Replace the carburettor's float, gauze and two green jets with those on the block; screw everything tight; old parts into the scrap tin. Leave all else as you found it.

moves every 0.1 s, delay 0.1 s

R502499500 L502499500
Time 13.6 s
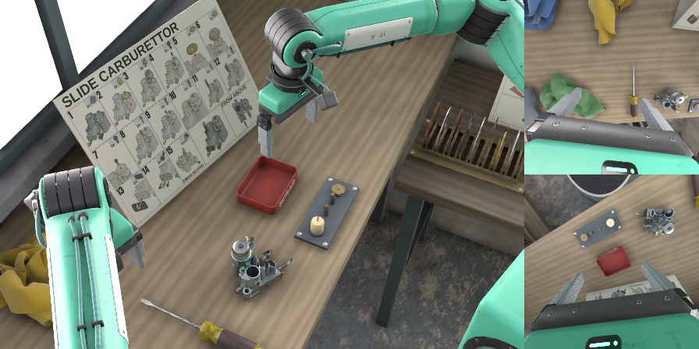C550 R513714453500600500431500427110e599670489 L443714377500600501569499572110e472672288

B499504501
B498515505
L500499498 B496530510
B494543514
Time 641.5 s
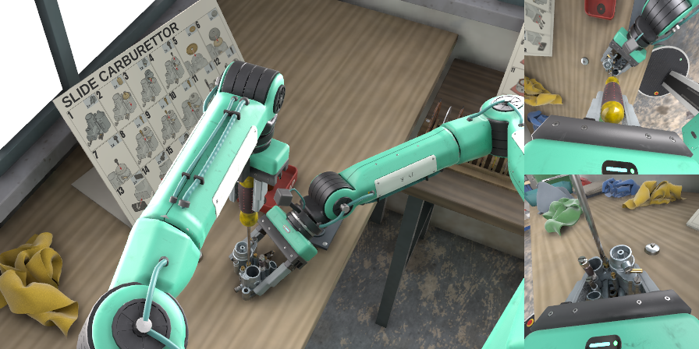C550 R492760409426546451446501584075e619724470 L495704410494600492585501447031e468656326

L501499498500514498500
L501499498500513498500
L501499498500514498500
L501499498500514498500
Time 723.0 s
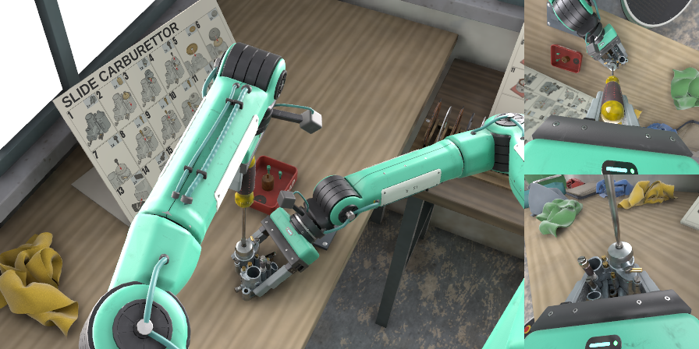C550 R492760409423547456451501587075e621733467 L493696416490599507449500414031e467657325

L502500498498553499500
L502500498498550499500e494514501
L500497498
L500494498499501500500
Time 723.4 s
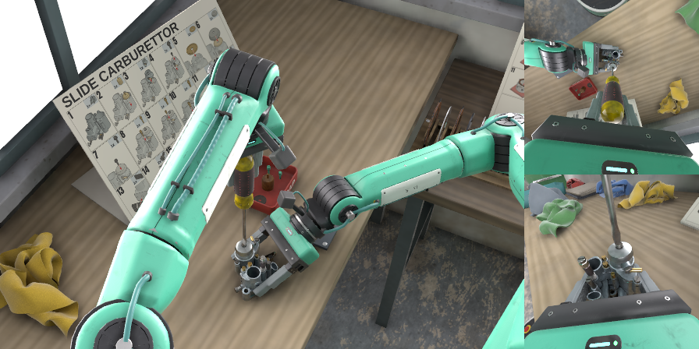C550 R492760409423547456451501587075e621733467 L493696416496599511405500470031e464661324

L499494498499475500500
L499496498499456500500e508488503
L499498498500449501500e509486503
L500498497500448501500
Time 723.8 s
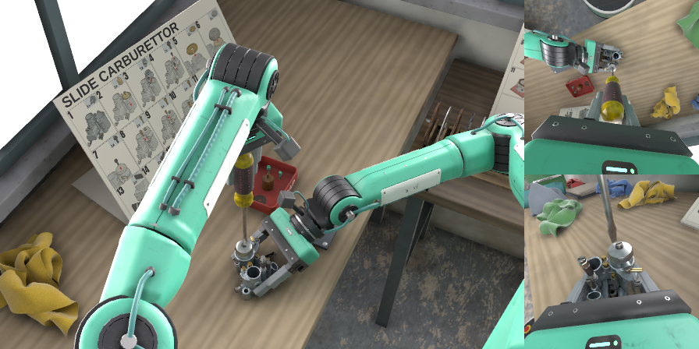C550 R492760409423547456451501587075e621733467 L493694416493600507427500432031e467657325

L500499497501447500500e510489505
L499499497501448500500
L500498497500448500500e510490505
L501499497500448500500
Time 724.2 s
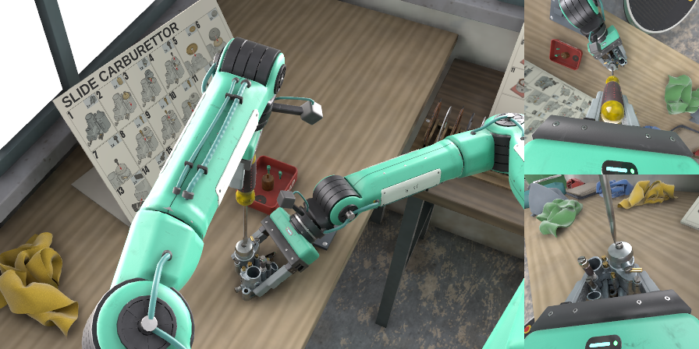C550 R492760409423547456451501587075e621733467 L493694415490599500496500400031e471652327

L501499498500447500500e510491506
L501500498500447500500
L502499498500447500500e508493504
L501500497500448500500
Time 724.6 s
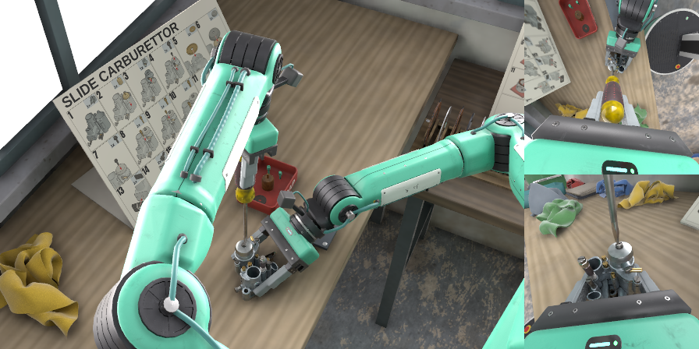C550 R492760409423547456451501587075e621733467 L493695415493599493569499427031e475648329

L501500497501448501500e506493501
L501500498501448501500
L502499499500447500500e506493500
L502500499500451499500
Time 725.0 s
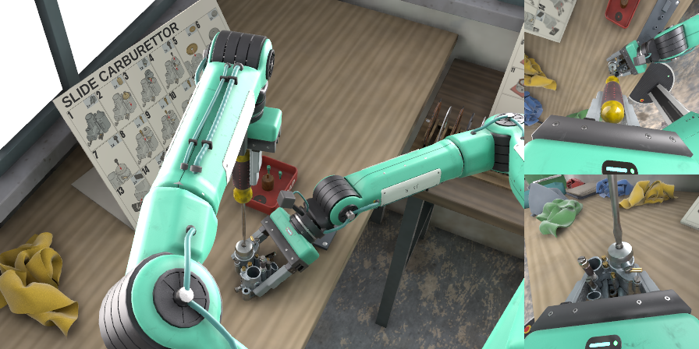C550 R492760409423547456451501587075e621733467 L494695414500599490600500497031e477645328

L501500499500470500500
L500501498501489500500
L499500498
L499500497
